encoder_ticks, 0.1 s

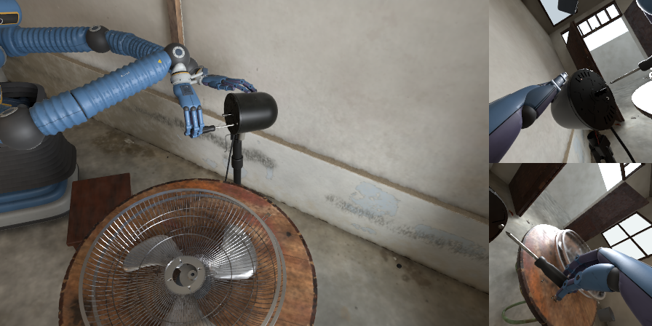R joints 153 52 -113 77 59 -111 88, 879 -625 863, -10 -22 -97, 17 -96 20, 20, tips 14 28 144, 25 63 143, 7 63 144, -10 53 137. L joints 127 -16 -93 36 85 -11 33, 1050 -469 807, 31 -66 -68, -67 36 -65, 18, tips 62 -120 84, 32 -153 119, -16 -154 126, -23 -142 126. Torso joints 12. Camera 765 -1476 1616, 23 65 -73, 96 -29 5
3784,2635,764,2927,2718,789,3049,20,14,28,144,25,63,143,7,63,144,-10,53,137,3495,1869,984,2457,3010,1922,2428,18,62,-120,84,32,-153,119,-16,-154,126,-23,-142,126,12

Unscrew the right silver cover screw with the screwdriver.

3740,2641,871,2767,2947,787,2991,5,17,54,141,21,42,135,5,51,138,-9,52,137,3488,1859,1017,2443,3081,1864,2344,3,62,-121,84,30,-129,135,-21,-140,133,-16,-131,133,10
